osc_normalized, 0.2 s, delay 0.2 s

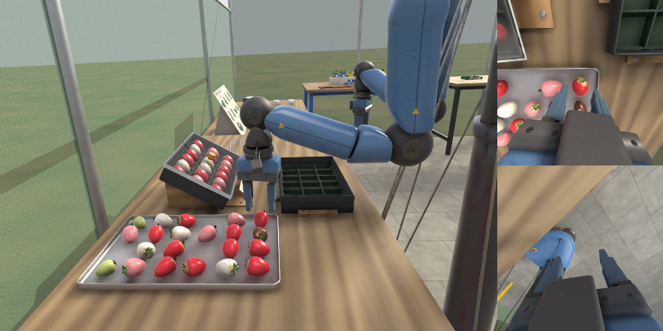R 308 -383 91, 0 0 -100, 1 -100 0, 71. L 340 328 60, 0 1 -100, -95 -32 0, 45. Base. Camera -52 935 421, 54 -77 -34, -83 -55 -5

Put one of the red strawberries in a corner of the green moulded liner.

[0.000, 0.000, 0.000, 0.000, 0.000, 0.000, -0.50, 0.001, 0.001, -0.083, -0.006, -0.002, -0.008, 0.03, 0.000, 0.000, 0.000]
